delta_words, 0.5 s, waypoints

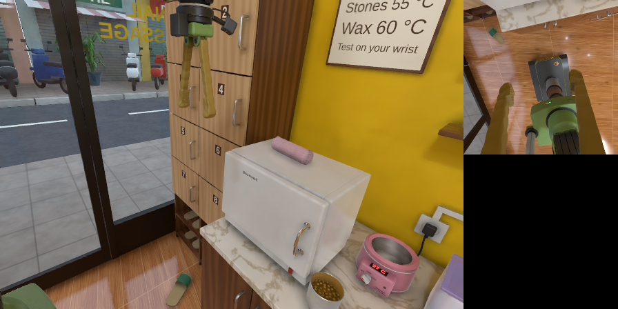R -71 115 505, 1 100 1, 65 0 -76, 87. Camera 1486, 3 40 91, 100 -7 0

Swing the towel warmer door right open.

R right 119 down 146 away 42 tipaway 4 ccw 3 tipright 4 close 45
